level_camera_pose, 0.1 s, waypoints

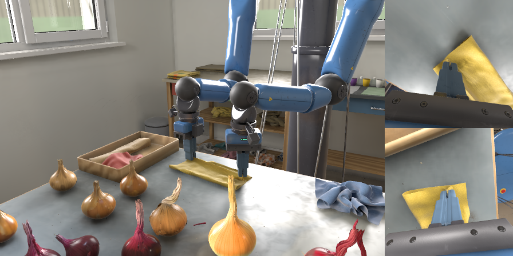R -21 428 1021, 1 100 -1, 65 0 76, 2. L 129 420 874, -1 100 1, -100 -1 3, 2. Base. Camera 452, -1 31 95, 100 3 0
R495607505501600499565500576002 L532605469499600501400499503002 B500500500

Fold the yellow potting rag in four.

R495607506500600500565500576003 L533606468499600500401499511002
